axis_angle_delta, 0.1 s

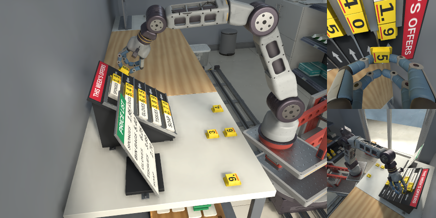R 910 -370 219, 36 -48 -80, 70 -43 57, 31, tips 18 -23 146, 18 23 146, -18 8 142, -18 -7 141. Base. Camera 1222 575 629, -38 -75 -55, -88 47 -4

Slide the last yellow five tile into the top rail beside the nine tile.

position: 2.7 -1.0 0.0; rotation: -0.65 0.29 0.71 7.1; gripper: 1.6; thumb: 0.0 1.2 -0.4; index: 0.0 -1.7 -0.5; middle: 0.0 -0.2 -0.1; ring: 0.0 0.1 0.0
base: 0.0 0.0 0.0
